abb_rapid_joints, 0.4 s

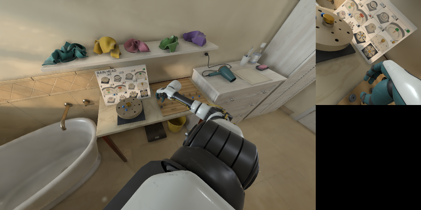R joints -2 54 91 48 -50 8, 449 -527 938, 4 0 -100, 99 -9 4, 27, tips 15 26 124, 24 68 125, 6 68 125, -10 40 66, -22 39 59. Torso joints 458. Base. Head -47 48. Camera 44 -64 1558, 46 -49 -74, -73 -68 0
MoveAbsJ [-2.3,53.5,91.3,48.3,-49.6,8.4], vmax, fine, tool0;
g_MoveTo 26.7;
Set_thumb [15.3,26.3,124.3];
Set_index [23.9,68.0,125.1];
Set_middle [5.9,68.0,125.3];
Set_ring [-9.8,39.9,66.3];
Set_little [-21.7,39.0,59.4];
Set_torso [457.8];
Set_base [0.0,0.0,0.0];
Set_head [-47.0,48.0];

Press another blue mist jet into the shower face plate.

MoveAbsJ [-9.6,59.8,82.5,46.0,-40.8,24.7], vmax, fine, tool0;
Set_thumb [15.5,26.2,124.3];
Set_index [24.0,68.0,125.1];
Set_middle [6.0,68.0,125.3];
Set_ring [-9.8,40.0,65.5];
Set_little [-21.6,39.0,59.5];
Set_base [0.1,0.0,0.0];
